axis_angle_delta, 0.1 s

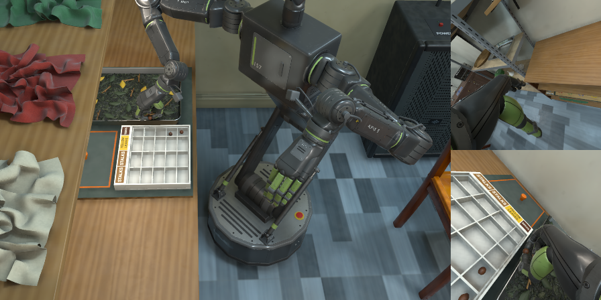R 410 -265 60, 2 -1 -100, 90 -44 2, 3, tips 18 33 106, 18 59 107, 7 43 69, -10 41 61, -22 40 55. L 464 375 384, 0 0 -100, -100 0 0, 96, tips 15 12 123, 21 -106 124, 4 -106 125, -13 -107 122, -28 -104 102. Base. Camera 1018 698 1231, -47 -44 -77, -72 69 5

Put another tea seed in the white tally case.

right position: -0.1 4.1 -0.8; rotation: -0.02 0.02 -1.00 2.5; gripper: 0.1; thumb: 0.0 0.1 -0.1; index: 0.0 -0.1 -0.1; middle: 0.0 0.0 0.1; ring: 0.0 0.0 0.0; little: 0.0 0.0 0.0
left position: -0.1 0.0 0.0; rotation: -0.10 -0.99 0.01 0.1
base: 0.0 0.0 0.0
